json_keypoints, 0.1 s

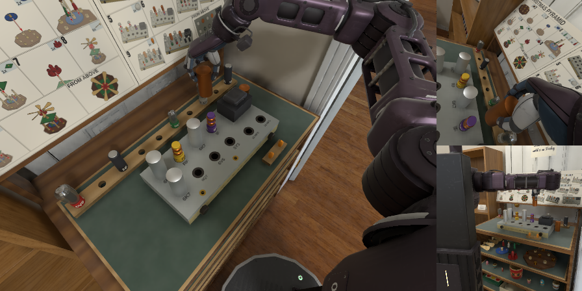R 428 -446 246, 0 0 -100, 97 26 0, 31, tips 13 17 104, 20 60 105, 5 61 105, -9 35 47, -18 35 43. Base. Camera 255 -15 614, 17 -54 -83, -96 -29 -1
{"arm": {"points": [427.7, -445.4, 366.3, 403.3, -452.2, 246.2, 452.9, -439.1, 246.4], "thumb": [12.7, 16.6, 104.3], "index": [19.8, 60.1, 105.5], "middle": [4.8, 61.0, 105.1], "ring": [-8.7, 35.3, 47.0], "little": [-18.1, 34.7, 42.6]}, "base": [0.0, 0.0, 0.000]}

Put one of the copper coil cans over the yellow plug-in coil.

{"arm": {"points": [443.2, -388.8, 360.5, 426.2, -394.8, 240.5, 460.5, -382.2, 240.5], "thumb": [13.7, 31.4, 101.2], "index": [19.0, 52.7, 103.3], "middle": [5.5, 53.0, 102.5], "ring": [-8.9, 35.5, 46.8], "little": [-17.7, 34.3, 42.9]}, "base": [-0.1, 0.0, 0.000]}
